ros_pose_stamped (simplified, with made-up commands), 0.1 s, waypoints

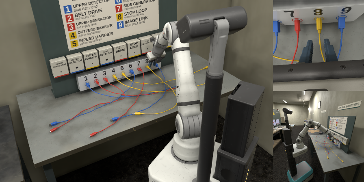R 549 -440 112, 45 -22 -86, -43 -90 0, 24. Base. Camera -336 871 936, 52 -66 -54, -81 -59 -6
pose: {position: {x: 0.5493, y: -0.4401, z: 0.1120}, orientation: {x: 0.942, y: -0.212, z: 0.254, w: 0.059}}
gripper: {position: 0.0239}
base: {forward: 0.0000, left: 0.0000, turn_left: 0.000}

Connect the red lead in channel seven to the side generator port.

pose: {position: {x: 0.5278, y: -0.4162, z: 0.1142}, orientation: {x: 0.949, y: -0.179, z: 0.253, w: 0.049}}
base: {forward: -0.0001, left: 0.0000, turn_left: 0.000}
